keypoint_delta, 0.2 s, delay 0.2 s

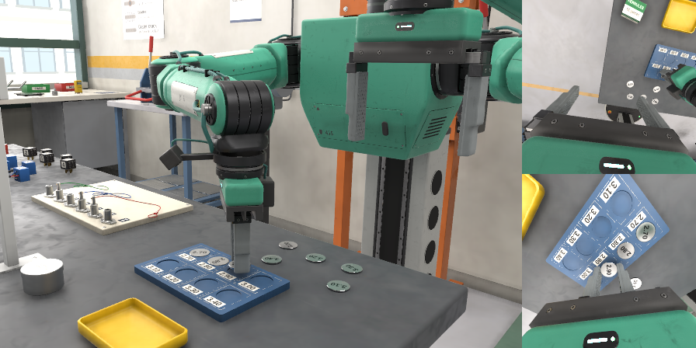R -27 269 616, 0 100 0, -16 0 99, 30. L 152 75 484, 0 100 0, -73 0 68, 110. Camera 298, 0 23 97, 100 -1 0

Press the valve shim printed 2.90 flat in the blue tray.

R499506498498501510501501491 L500500500500500500500500500
